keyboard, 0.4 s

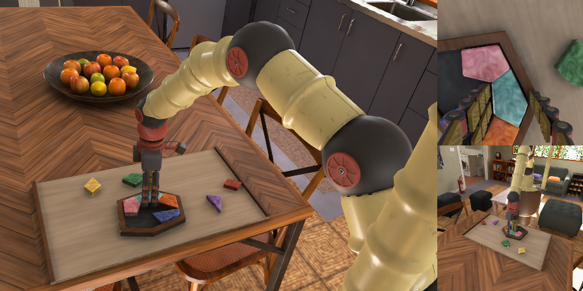R -97 790 826, -1 100 1, -19 -1 98, 54. Camera 842, 8 58 81, 99 -13 0

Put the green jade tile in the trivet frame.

> r10 w1 z7
